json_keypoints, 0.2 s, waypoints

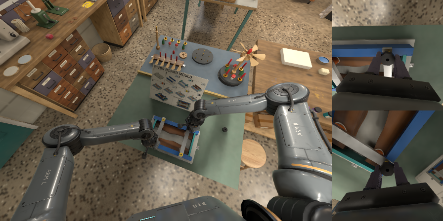R 376 -216 922, 0 0 -100, 97 23 0, 34. L 319 56 923, 0 0 -100, 69 73 0, 35. Base. Head -12 67. Camera 217 -12 1705, 38 -8 -92, -20 -98 0
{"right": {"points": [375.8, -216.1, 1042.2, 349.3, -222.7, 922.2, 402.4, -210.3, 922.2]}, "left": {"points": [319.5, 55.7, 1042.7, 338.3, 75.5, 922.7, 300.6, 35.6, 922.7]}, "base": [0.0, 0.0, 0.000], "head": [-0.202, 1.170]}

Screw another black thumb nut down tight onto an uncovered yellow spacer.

{"right": {"points": [376.7, -215.3, 1042.2, 366.8, -213.1, 922.2, 386.2, -218.1, 922.2]}, "left": {"points": [319.5, 55.7, 1042.8, 340.9, 63.2, 922.8, 297.9, 47.9, 922.8]}, "base": [0.0, 0.1, 0.000]}
